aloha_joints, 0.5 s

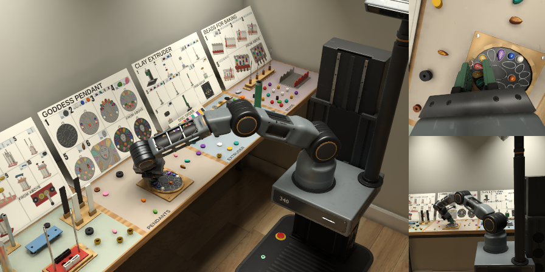R joints 40 57 54 -32 84 -61, 433 -441 817, -50 -27 -82, -48 88 0, 24. Torso joints 359. Base. Camera 1399 518 1879, -66 -50 -56, -60 80 0
[0.696, 1.002, 0.943, -0.559, 1.468, -1.058, 0.26, 0.359, 0.000, 0.000, 0.000]

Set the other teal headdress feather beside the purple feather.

[0.697, 0.973, 0.937, -0.558, 1.497, -1.077, 0.25, 0.359, 0.000, 0.000, 0.000]
